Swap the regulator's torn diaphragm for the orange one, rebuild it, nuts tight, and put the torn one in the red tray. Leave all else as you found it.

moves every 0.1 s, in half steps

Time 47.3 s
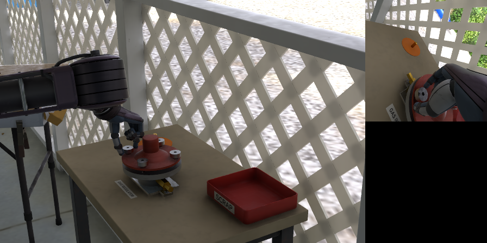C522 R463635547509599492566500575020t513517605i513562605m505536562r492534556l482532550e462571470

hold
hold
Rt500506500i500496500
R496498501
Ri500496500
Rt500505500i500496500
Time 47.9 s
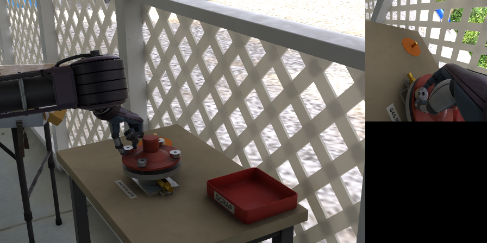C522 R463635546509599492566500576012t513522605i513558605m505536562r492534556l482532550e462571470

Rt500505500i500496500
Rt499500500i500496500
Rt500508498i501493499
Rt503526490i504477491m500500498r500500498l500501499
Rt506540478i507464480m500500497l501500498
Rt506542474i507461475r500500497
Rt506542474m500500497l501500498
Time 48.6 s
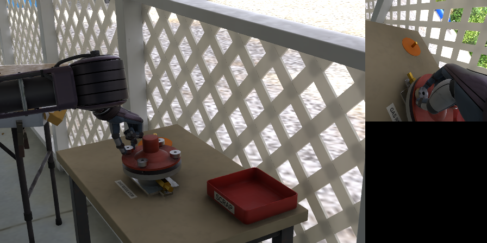C522 R463635546509599492565500576007t513526604i513555605m505536560r492534553l483533548e462571470

Rm500500497r500500498l501500498
Rr500500498
Ri508460475m500500497r500500498l500500498
hold
Rt507540475m500500497r500500498l500500498
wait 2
R500498502500488500500m500501499r500501498l500501499
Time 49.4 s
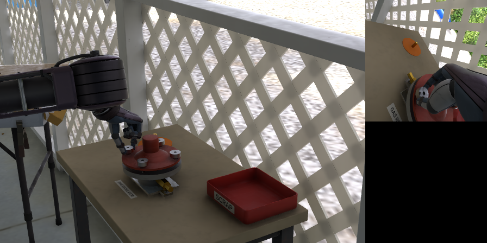C522 R463635546509599492565500576007t513526604i513556605m505536554r492533549l483533544e462571470

R502498502500474500500
R502498500500466500500e495496474
R502498500500464500500
R502498502500462500500e497508470
R503498504500462500500
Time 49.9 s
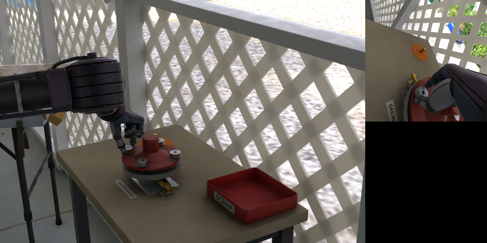C522 R463635546511599494544500590007t518527604i512556605m505537553r492534548l482534544e461571464

R501498504500464500500
R499498504500466500500t499539476i509460474r499501499l500501499
R497498505502470500500
R493498505502472500500
R491498506500474500500t495538476r500501499l500501500
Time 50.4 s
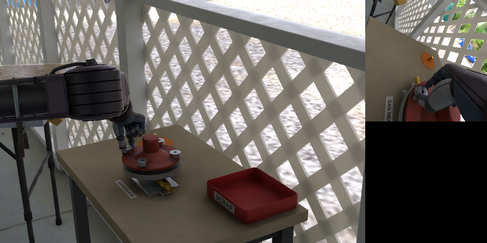C522 R464635546512599497520500598006t522528603i512556605m505537553r491535547l482535543e460572461

R489498506500476500500
R487498506500478500500t493538477
R487498505502480500500e499508494
R487498505502482500500e500516490
R487498505500486500500t492538477i508459474e501516492
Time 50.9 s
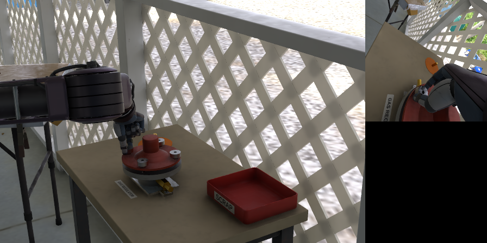C522 R464635546513599499505500600006t522528603i512556605m505537553r491536547l482535543e460573460

R487498505500490502500e500506498
R487498505t492537477i508458472e500502498
hold
Rt504539477i507458473
Rt514538478i505462475
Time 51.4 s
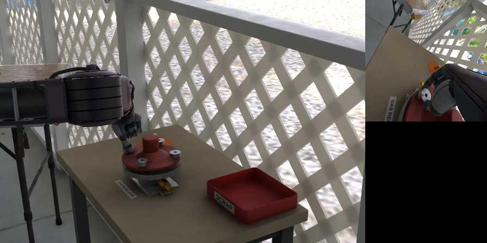C522 R462636547511599500500500600003t497529601i516552603m505537553r491536547l482535543e460574459

Rt512520494i501481492
Rt505499502i499503501
Rt505497501i499506501
Rt504496501i499507501
Rt506489501i499509501m500500502r500500501l500500501
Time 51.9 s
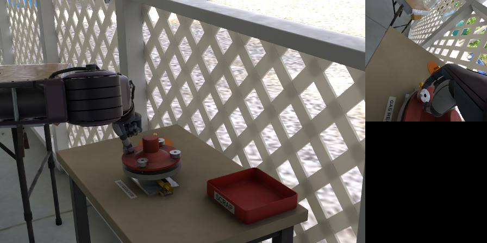C522 R462635547511599500500500600009t500525602i516556604m505537553r491536547l482535543e460574459

Rt510489501i498511501m500500505r500498505l500498504
Rt510493502i498507501m500499506r500499504l500499503
Ri498500500m500499506r500498504l501498505
R500500500t504501501m500500504r500500504l500500503
R502500500i499497500m500500503
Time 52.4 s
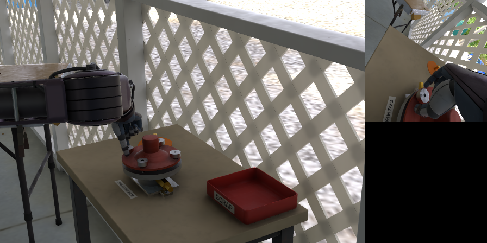C522 R462635547512599500500500600022t511515604i513563605m505536560r492534552l482533548e460574459

R504500501l500500501
Rt501501500r500500502
Rl501500501
Rl501500501
hold
R498494500l500499501
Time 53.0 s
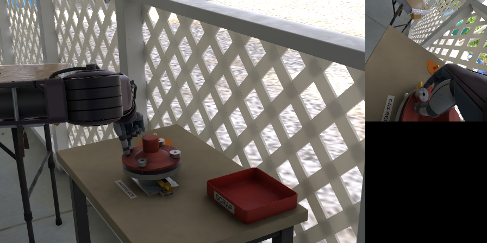C522 R463635547512599500500500600020t512517605i513562605m505536562r492534555l482533550e460574459

R498474500
R498450500
R498434500
R496434501
R496454501
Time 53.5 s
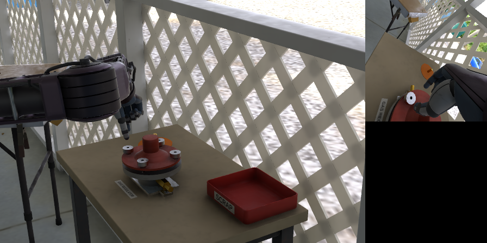C522 R463623547512599500500500600020t512517605i513562605m505536562r492534556l482533550e460571458

hold
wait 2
R498500500
Rt500497501i501504501m500500504
Rt500489501i502512501m499501517
Rt500480500i504520500m498524537
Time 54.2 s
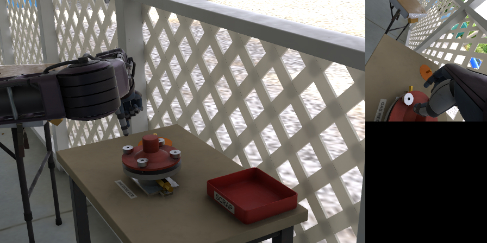C522 R463622547512599500500500600025t512513605i513567606m505536567r492534556l482533550e459570458

Rt501477498i505522498m500546538
Rt501482498i505515498m501547525
Rm502535507
Rm501516500
Rt500499500i501501500
